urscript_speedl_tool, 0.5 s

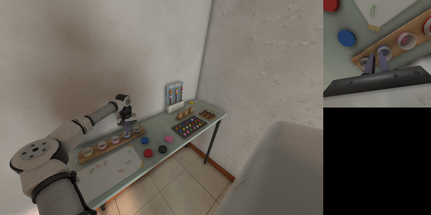R -210 489 527, 0 100 1, -95 0 -31, 13. Base. Camera 551, 0 51 86, 100 0 0

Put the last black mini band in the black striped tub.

speedl(in_tool([0.138, 0.190, 0.028, -0.01, 0.00, -0.38]), a=5)
rq_move(211)
set_base([0.000, 0.000, 0.000])
